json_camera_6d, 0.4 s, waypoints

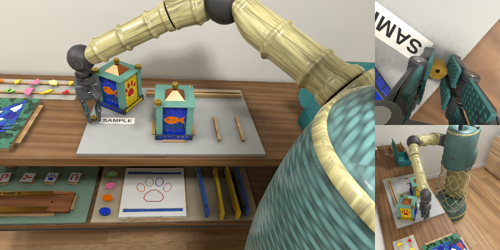R -357 -38 991, -6 77 64, -92 21 -34, 20. Camera 1512, 7 -77 -64
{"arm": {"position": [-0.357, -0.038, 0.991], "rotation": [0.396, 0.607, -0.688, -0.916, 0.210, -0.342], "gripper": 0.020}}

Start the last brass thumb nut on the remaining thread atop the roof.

{"arm": {"position": [-0.356, -0.047, 0.984], "rotation": [0.396, 0.608, -0.688, -0.916, 0.210, -0.342], "gripper": 0.000}}
